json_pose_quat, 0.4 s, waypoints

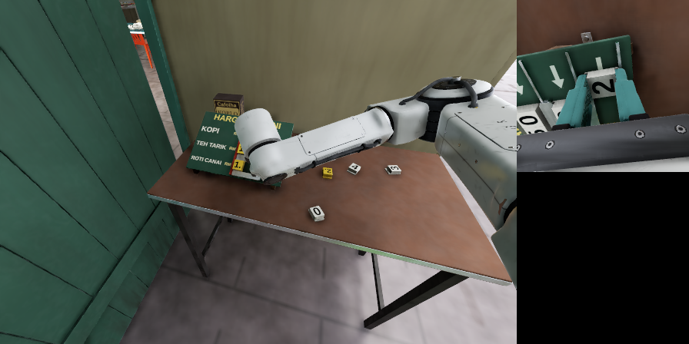R 770 -220 68, 21 -45 -87, -37 78 -50, 31. Base. Head -49 43. Camera 497 133 475, 48 -55 -68, -75 -66 0
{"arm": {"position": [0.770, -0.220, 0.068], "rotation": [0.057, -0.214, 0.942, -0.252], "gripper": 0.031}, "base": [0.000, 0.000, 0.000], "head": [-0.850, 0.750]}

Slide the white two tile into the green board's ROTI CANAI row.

{"arm": {"position": [0.805, -0.204, 0.068], "rotation": [0.057, -0.215, 0.942, -0.252], "gripper": 0.021}, "head": [-0.848, 0.751]}
